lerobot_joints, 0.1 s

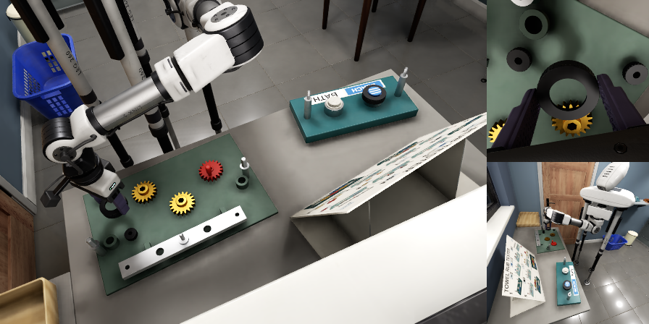R joints 38 108 100 100 74 77 -41, 270 -516 897, 0 0 -100, -100 6 0, 60. Torso joints 603. Camera 770 -746 1580, -31 51 -80, 91 39 -10
{"j1.pos": 37.6, "j2.pos": 108.0, "j3.pos": 100.1, "j4.pos": 100.0, "j5.pos": 74.0, "j6.pos": 77.4, "j7.pos": -40.8, "grip.pos": 54, "t1.pos": 603.2}

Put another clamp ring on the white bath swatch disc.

{"j1.pos": 28.0, "j2.pos": 109.3, "j3.pos": 96.6, "j4.pos": 107.0, "j5.pos": 73.5, "j6.pos": 78.6, "j7.pos": -58.3, "grip.pos": 47, "t1.pos": 604.6}
